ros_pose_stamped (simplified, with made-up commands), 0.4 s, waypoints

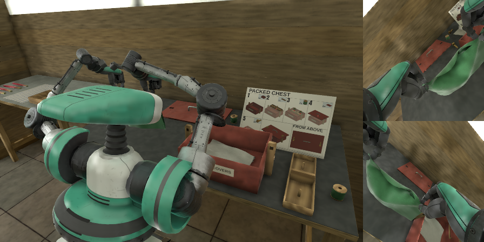R 457 137 1145, 13 1 -99, 98 13 13, 0, tips 16 42 123, 16 59 124, 6 44 65, -10 42 58, -22 41 52. L 469 337 1146, 12 -2 -99, -97 21 -12, 0, tips 15 -39 123, 16 -54 124, 7 -44 66, -10 -42 58, -21 -41 53. Base. Camera -276 -453 1499, 76 46 -47, 49 -87 -6
right_pose: {position: {x: 0.4569, y: 0.1369, z: 1.1448}, orientation: {x: 0.657, y: 0.751, z: 0.046, w: 0.045}}
right_gripper: {position: 0.0000}
right_thumb: {thumb_x: 0.0156, thumb_y: 0.0425, thumb_z: 0.1228}
right_index: {index_x: 0.0160, index_y: 0.0586, index_z: 0.1241}
right_middle: {middle_x: 0.0063, middle_y: 0.0440, middle_z: 0.0649}
right_ring: {ring_x: -0.0097, ring_y: 0.0421, ring_z: 0.0577}
right_little: {little_x: -0.0216, little_y: 0.0413, little_z: 0.0523}
left_pose: {position: {x: 0.4693, y: 0.3369, z: 1.1460}, orientation: {x: -0.625, y: 0.778, z: -0.047, w: 0.039}}
left_gripper: {position: 0.0000}
left_thumb: {thumb_x: 0.0153, thumb_y: -0.0386, thumb_z: 0.1231}
left_index: {index_x: 0.0164, index_y: -0.0542, index_z: 0.1242}
left_middle: {middle_x: 0.0068, middle_y: -0.0443, middle_z: 0.0659}
left_ring: {ring_x: -0.0099, ring_y: -0.0418, ring_z: 0.0584}
left_little: {little_x: -0.0213, little_y: -0.0411, little_z: 0.0532}
base: {forward: 0.0000, left: 0.0000, turn_left: 0.000}

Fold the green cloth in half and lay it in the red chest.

right_pose: {position: {x: 0.4487, y: 0.0428, z: 1.1672}, orientation: {x: 0.652, y: 0.755, z: 0.054, w: 0.048}}
right_thumb: {thumb_x: 0.0158, thumb_y: 0.0438, thumb_z: 0.1225}
right_index: {index_x: 0.0162, index_y: 0.0565, index_z: 0.1233}
right_middle: {middle_x: 0.0062, middle_y: 0.0444, middle_z: 0.0644}
right_ring: {ring_x: -0.0098, ring_y: 0.0425, ring_z: 0.0573}
right_little: {little_x: -0.0214, little_y: 0.0413, little_z: 0.0524}
left_pose: {position: {x: 0.4590, y: 0.2420, z: 1.1686}, orientation: {x: -0.629, y: 0.774, z: -0.053, w: 0.042}}
left_thumb: {thumb_x: 0.0153, thumb_y: -0.0413, thumb_z: 0.1222}
left_index: {index_x: 0.0164, index_y: -0.0513, index_z: 0.1232}
left_middle: {middle_x: 0.0068, middle_y: -0.0439, middle_z: 0.0661}
left_ring: {ring_x: -0.0100, ring_y: -0.0423, ring_z: 0.0589}
left_little: {little_x: -0.0209, little_y: -0.0412, little_z: 0.0534}
base: {forward: 0.0000, left: 0.0002, turn_left: 0.000}
